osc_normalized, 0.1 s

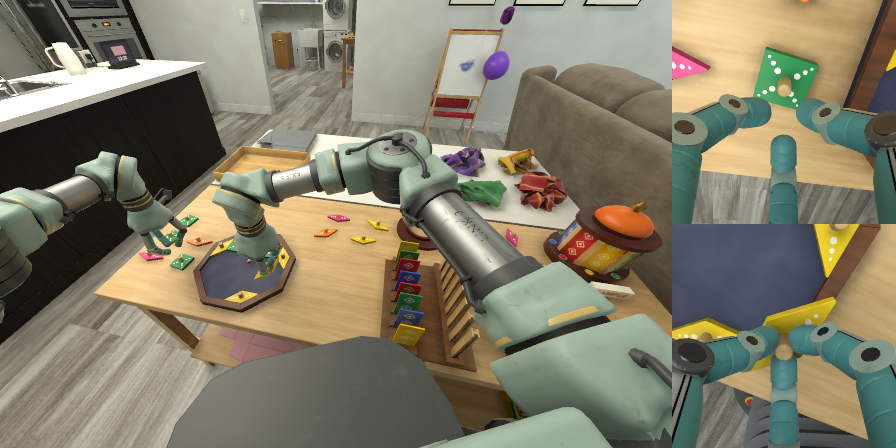R 505 85 97, 11 1 -99, -44 -89 -6, 7, tips 0 -12 146, 11 6 147, -9 5 146. L 643 356 81, 0 0 -100, 28 -96 0, 20, tips 0 18 146, 16 -9 147, -16 -9 147. Base. Head -12 43. Camera 108 -15 585, 71 -15 -68, -21 -98 0

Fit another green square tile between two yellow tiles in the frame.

[-0.003, 0.001, -0.089, -0.009, 0.031, 0.000, 1.00, 0.000, 0.000, 0.000, 0.000, 0.000, 0.000, 0.000, 0.000, 0.000, -0.003, -0.003, -0.080, 0.000, 0.000, 0.000, 0.72, 0.000, 0.000, 0.000, 0.000, 0.000, 0.000, 0.000, 0.000, 0.000, 0.000, 0.000, 0.000, 0.000, 0.000]
